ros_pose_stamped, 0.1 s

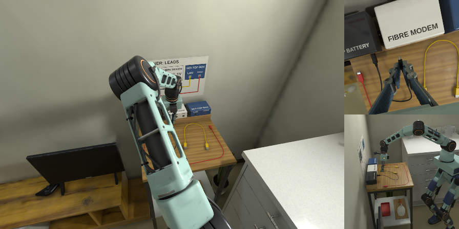R 579 -292 88, 16 -7 -99, -36 -93 1, 10. Base. Camera -8 87 698, 65 -43 -63, -55 -84 0
pose: {position: {x: 0.5792, y: -0.2924, z: 0.0882}, orientation: {x: 0.980, y: -0.181, z: 0.084, w: 0.022}}
gripper: {position: 0.0098}
base: {forward: 0.0000, left: 0.0000, turn_left: 0.000}

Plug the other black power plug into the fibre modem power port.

pose: {position: {x: 0.5909, y: -0.2965, z: 0.0862}, orientation: {x: 0.979, y: -0.183, z: 0.087, w: 0.023}}
gripper: {position: 0.0000}
